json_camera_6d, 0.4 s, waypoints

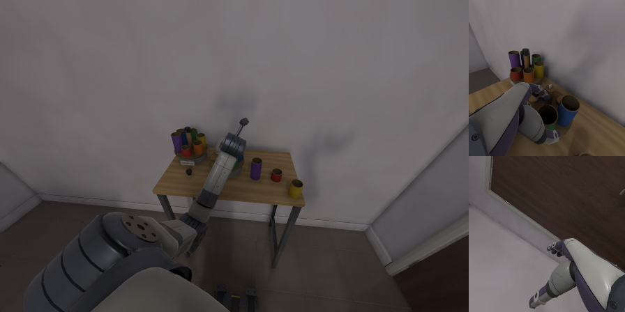R 502 67 204, 22 -67 71, 97 10 -21, 96, tips 15 -12 123, 21 106 124, 4 106 125, -13 107 122, -28 104 102. L -6 -28 747, 39 30 87, 81 35 -48, 68, tips 15 -5 125, 24 -88 126, 7 -88 125, -10 -40 65, -21 -38 59. Head 41 37. Camera 588, 0 -80 -60
{"right": {"position": [0.502, 0.067, 0.204], "rotation": [-0.070, -0.739, -0.670, 0.973, 0.096, -0.208], "gripper": 0.096, "thumb": [0.015, -0.012, 0.123], "index": [0.021, 0.106, 0.124], "middle": [0.004, 0.106, 0.125], "ring": [-0.013, 0.107, 0.122], "little": [-0.028, 0.104, 0.102]}, "left": {"position": [-0.006, -0.028, 0.747], "rotation": [0.449, -0.888, 0.102, 0.806, 0.353, -0.476], "gripper": 0.068, "thumb": [0.015, -0.005, 0.125], "index": [0.024, -0.088, 0.126], "middle": [0.007, -0.088, 0.125], "ring": [-0.010, -0.040, 0.065], "little": [-0.021, -0.038, 0.059]}, "head": [0.708, 0.645]}

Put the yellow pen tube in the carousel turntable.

{"right": {"position": [0.502, 0.067, 0.204], "rotation": [-0.070, -0.739, -0.670, 0.973, 0.097, -0.209], "gripper": 0.096, "thumb": [0.015, -0.012, 0.123], "index": [0.021, 0.106, 0.124], "middle": [0.004, 0.106, 0.125], "ring": [-0.013, 0.107, 0.122], "little": [-0.028, 0.104, 0.102]}, "left": {"position": [0.063, -0.021, 0.707], "rotation": [0.548, -0.835, 0.048, 0.701, 0.427, -0.571], "gripper": 0.068, "thumb": [0.016, -0.005, 0.125], "index": [0.024, -0.088, 0.126], "middle": [0.007, -0.089, 0.125], "ring": [-0.010, -0.040, 0.066], "little": [-0.021, -0.038, 0.059]}, "head": [0.708, 0.645]}
